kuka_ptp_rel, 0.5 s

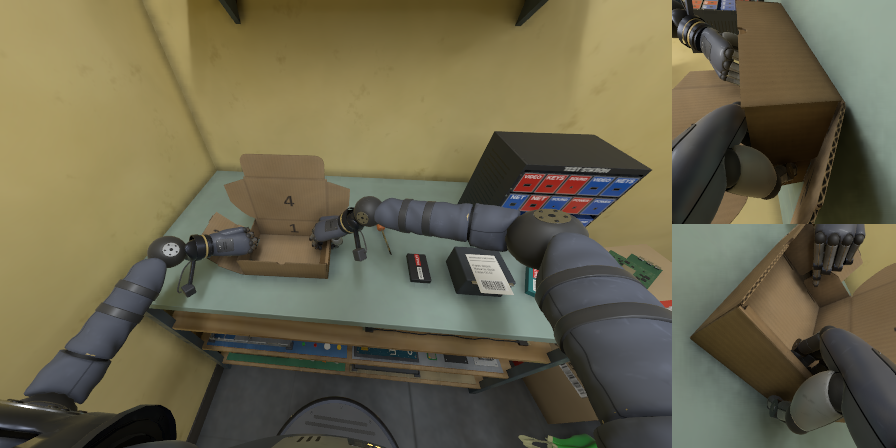R joints 82 13 -104 78 95 -32 -40, 561 89 23, 28 4 -96, -6 100 2, 23, tips 15 31 123, 21 69 125, 4 68 125, -12 66 122, -28 65 110. L joints -1 45 1 103 86 -49 -105, 538 321 34, 76 0 -65, -8 99 -10, 0, tips 15 -41 123, 17 -52 125, 6 -45 63, -10 -43 56, -22 -41 51. Torso joints 710. Base. Head 7 46. Camera 128 10 572, 69 8 -72, 12 -99 0

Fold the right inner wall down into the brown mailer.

R: PTP_REL {A1 -0.03, A2 0.92, A3 0.16, A4 0.65, A5 0.09, A6 -0.09, A7 -0.44}
R: GRIP(7.0)
R: SET_thumb({thumb_x 0.3, thumb_y 3.3, thumb_z -2.0})
R: SET_index({index_x 0.3, index_y -4.0, index_z -1.7})
R: SET_middle({middle_x -0.6, middle_y -1.7, middle_z -0.7})
L: PTP_REL {A1 0.03, A2 -0.06, A3 -0.15, A4 0.11, A5 -0.23, A6 0.10, A7 0.18}
L: SET_thumb({thumb_x -0.6, thumb_y 0.8, thumb_z 0.9})
L: SET_index({index_x 0.9, index_y -0.4, index_z -0.7})
